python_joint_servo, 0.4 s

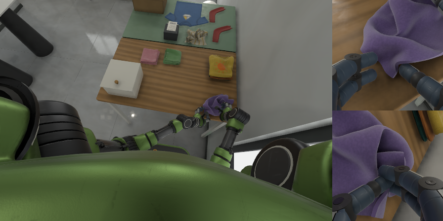R joints 21 -14 108 14 -81 -2, 490 -327 57, 80 -12 -59, 52 -36 78, 0, tips 0 -2 143, 12 -2 144, -12 5 147. L joints -51 -1 79 45 -29 50, 437 -208 23, 75 -40 -53, -55 -82 -17, 26, tips 0 23 145, 12 -21 147, -12 -20 147. Torso joints 672. Base. Camera 87 7 871, 35 5 -93, 15 -99 0
right.servo_j([0.373, -0.253, 1.882, 0.238, -1.415, -0.043])
right.gripper.move(0.000)
right.move_thumb(0.000, -0.002, 0.143)
right.move_index(0.012, -0.002, 0.144)
right.move_middle(-0.012, 0.005, 0.147)
left.servo_j([-0.893, -0.009, 1.379, 0.787, -0.510, 0.874])
left.gripper.move(0.026)
left.move_thumb(0.000, 0.023, 0.145)
left.move_index(0.012, -0.021, 0.147)
left.move_middle(-0.012, -0.020, 0.147)
torso.move(0.672)
base.move(0.000, 0.000, 0.000)

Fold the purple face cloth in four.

right.move_thumb(0.000, 0.024, 0.125)
right.move_index(0.012, -0.020, 0.133)
right.move_middle(-0.012, -0.021, 0.132)
left.gripper.move(0.013)
left.move_thumb(0.000, 0.016, 0.145)
left.move_index(0.012, -0.013, 0.147)
left.move_middle(-0.012, -0.012, 0.147)
